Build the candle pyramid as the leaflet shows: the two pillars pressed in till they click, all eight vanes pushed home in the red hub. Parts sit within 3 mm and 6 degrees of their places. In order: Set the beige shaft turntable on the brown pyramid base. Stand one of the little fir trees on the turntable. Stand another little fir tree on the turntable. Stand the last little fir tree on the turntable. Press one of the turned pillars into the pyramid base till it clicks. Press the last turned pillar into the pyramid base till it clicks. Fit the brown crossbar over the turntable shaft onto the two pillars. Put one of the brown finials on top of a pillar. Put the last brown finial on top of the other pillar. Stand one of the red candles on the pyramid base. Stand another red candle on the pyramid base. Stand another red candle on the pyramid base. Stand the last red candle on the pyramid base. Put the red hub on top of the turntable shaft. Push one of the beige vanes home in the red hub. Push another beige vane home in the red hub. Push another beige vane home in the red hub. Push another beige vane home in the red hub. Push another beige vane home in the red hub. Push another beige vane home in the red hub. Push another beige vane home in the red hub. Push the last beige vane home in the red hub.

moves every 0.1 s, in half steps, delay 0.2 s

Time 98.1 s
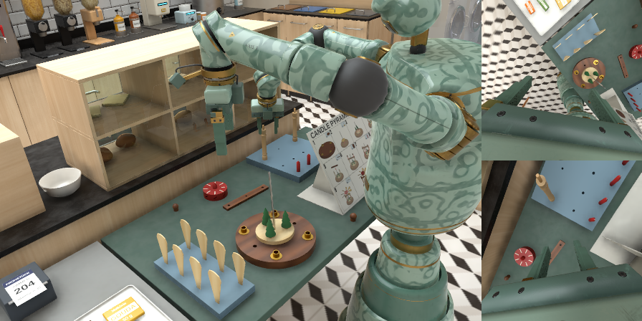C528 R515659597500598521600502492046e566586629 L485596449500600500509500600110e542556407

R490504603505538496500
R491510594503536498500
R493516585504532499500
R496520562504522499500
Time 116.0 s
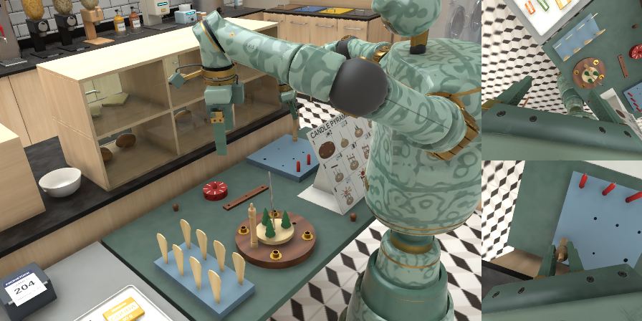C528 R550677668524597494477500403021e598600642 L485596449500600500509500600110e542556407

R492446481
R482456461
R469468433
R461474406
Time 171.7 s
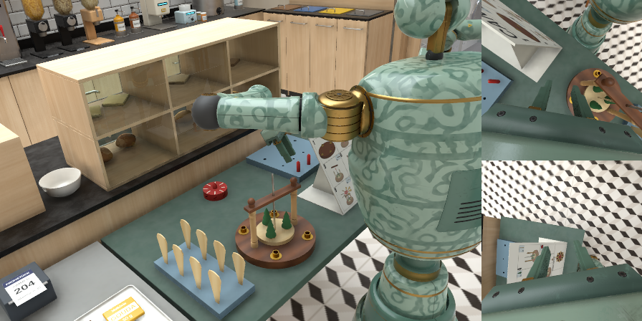C528 R659629607499592540591517462046e724576555 L531664551544588485471498404038e476597499

L518544606503464500500
L518546606502464499500
L518552603503462498500
L519554600503462498500
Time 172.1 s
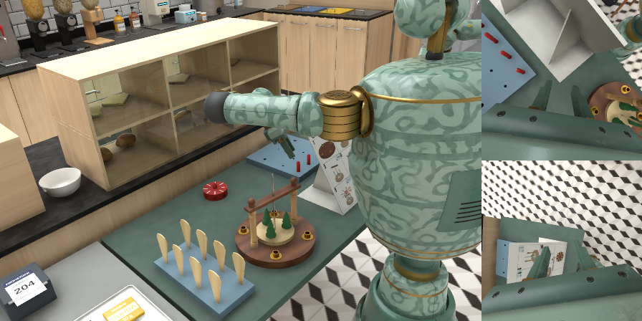C528 R659629607499592540591517462046e724576555 L534672571546589496493499400038e481600510

L518556590503466498500
L517556576503470498500e547534547
L514550553503478498500
L511538530502486499500
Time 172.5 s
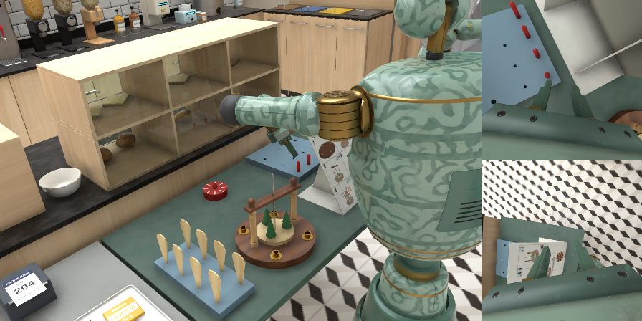C528 R659629607499592540591517462046e724576555 L538682591547588508518499402038e491608523

L504522512
hold
L500500500
hold
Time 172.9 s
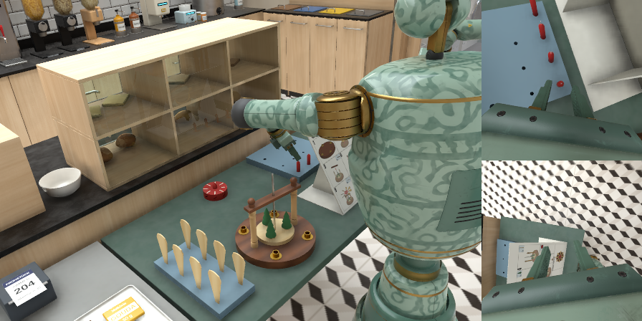C528 R659629607499592540591517462046e724576555 L540690599547587513529499404038e497613528

hold
hold
L506512501
L511526501503498500500
L514540502
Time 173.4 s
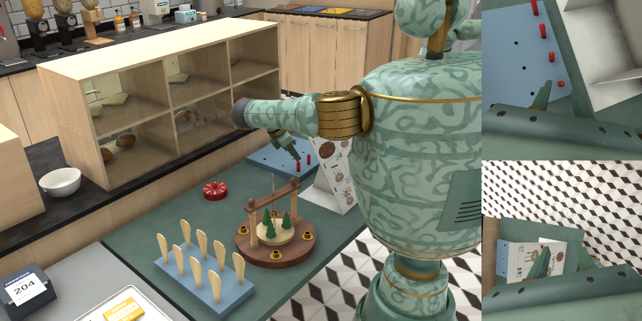C528 R659629607499592540591518462046e724576555 L540690599547587513529499404038e497613528

L511544501
L510542503
L508534501
L506520501500500500500
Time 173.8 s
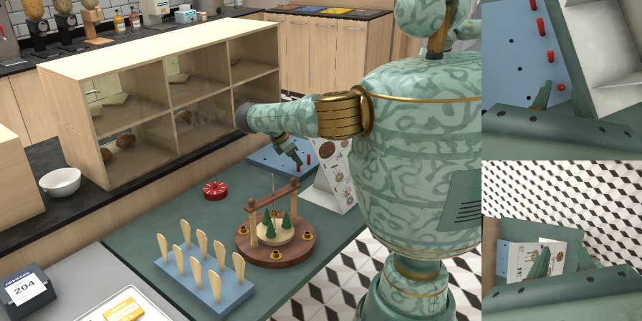C528 R659629607499592540591517462046e724576555 L543699600547587515529500404038e501619529

hold
hold
hold
hold
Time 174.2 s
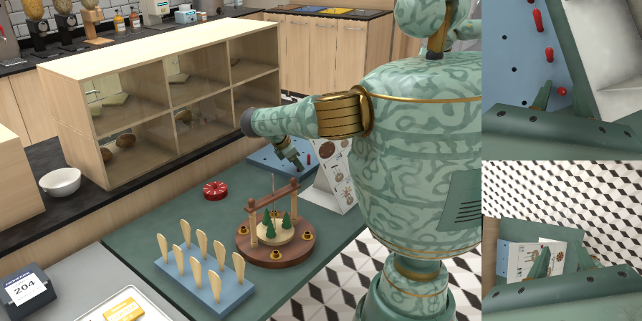C528 R659629607499592540591518462046e724576555 L544702600547587515529500404038e502621530

L499500498500500500462
hold
hold
hold
L502498499
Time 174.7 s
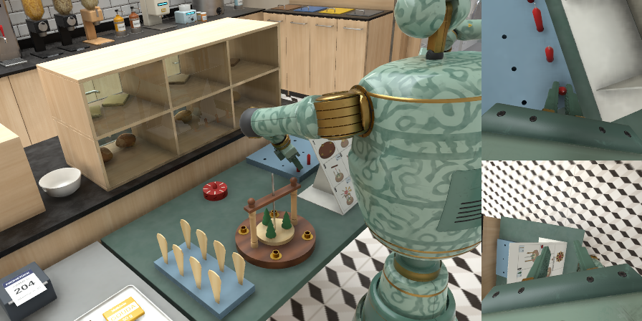C528 R659629607499592540591518462046e724576555 L544703600547587515529500404012e502621530

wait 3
L500482500
L500464500
L499444498e479458499
L499430496500502500500
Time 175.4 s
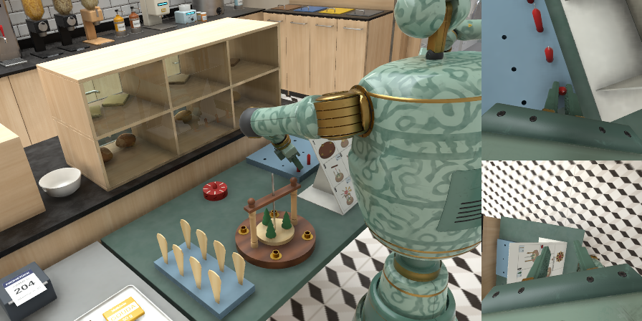C528 R659629607499592540591517462046e724576555 L544700600547587515529500404012e501619529

L493428488500512503500
L486432473499524506500
L471442451499532508500
L458454434500536510500
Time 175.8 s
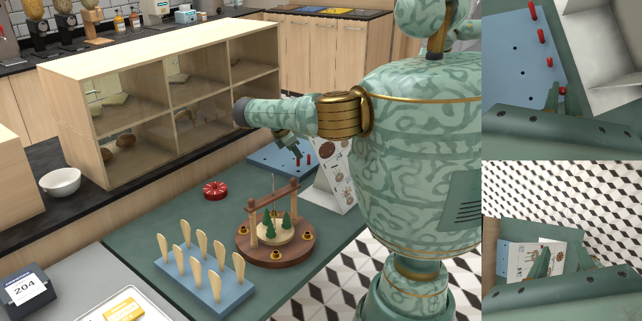C528 R659629607499592540591518462046e724576555 L543687599546588513524501403012e495610528

L450470422499538508500e458468457
L447480417498540507500
L447488414498540507500
L447492414499540506500
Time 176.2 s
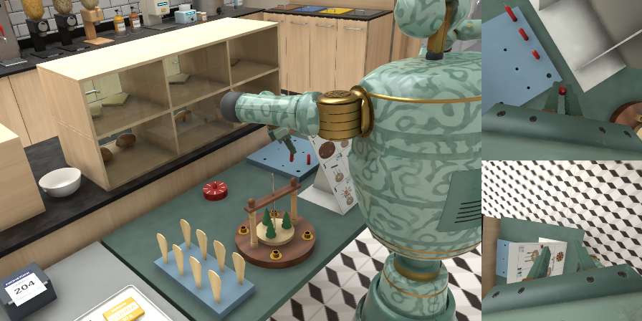C528 R659629607499592540591518462046e724576555 L535679587543590504503503400012e489604521

L446496413498540504500
L444500411497540502500
L446504413495540504500
L445504416496538501500
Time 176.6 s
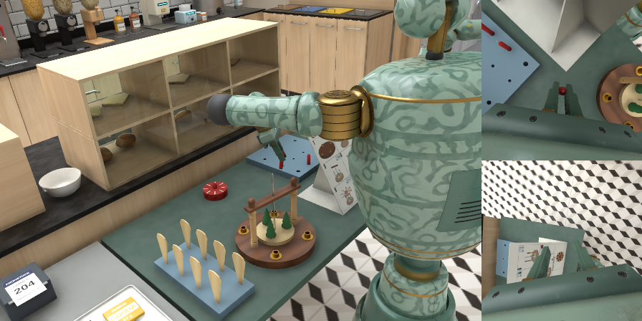C528 R659629607499592540591518462046e724576555 L523677567538592490472502404012e479602507

L444506414496540501500
L446508413496540501500
L446510413494540499500e484492448
L446512413493538498500
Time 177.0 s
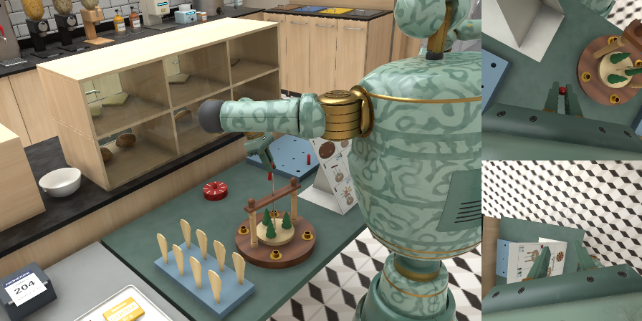C528 R659629607499592540591518462046e724576555 L513678552534592480450500413012e476602498

L447514414493540498500
L449516413493540495500
L449518413493538495500
L450520415492538493500
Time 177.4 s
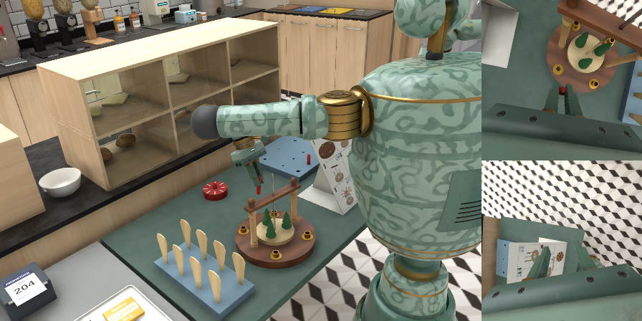C528 R659629607499592540591518462046e724576555 L502680535528591468428498430012e473601487

L455524421492536493500
L462526430493530495500
L476528448495522497500
L488524466496512498500
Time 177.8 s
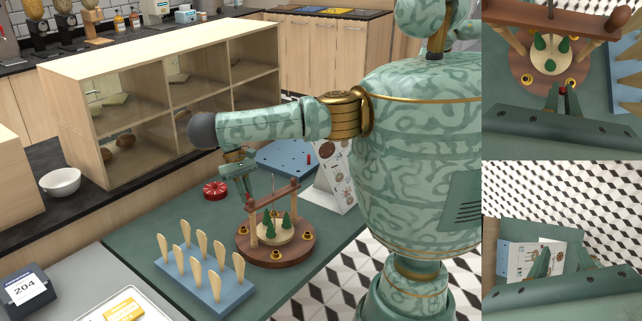C528 R659629607499592540591518462046e724576555 L491685516521587456411499455012e472602476

L496514483
hold
L502500499
hold
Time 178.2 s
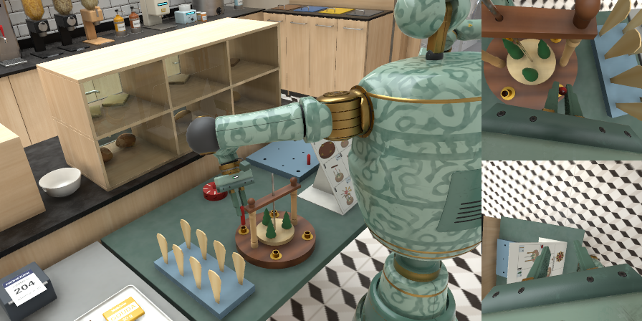C528 R659629607499592540591518462046e724576555 L489689509519586453408500462012e472603474

L500502500
L500506503
L500510503502502499500
L500512503
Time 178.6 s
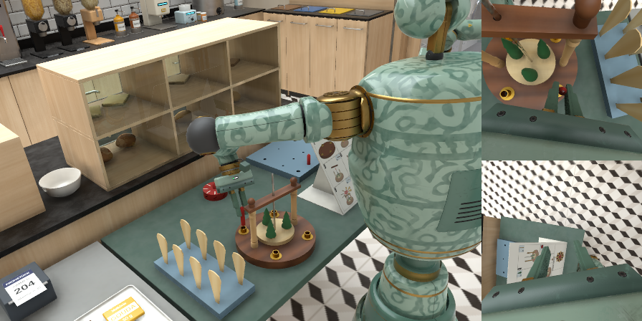C528 R659629607499592540591518462046e724576555 L489689509519586453408500462012e472603474

L500514500
L500516500501500502500
L499518498
L500520500
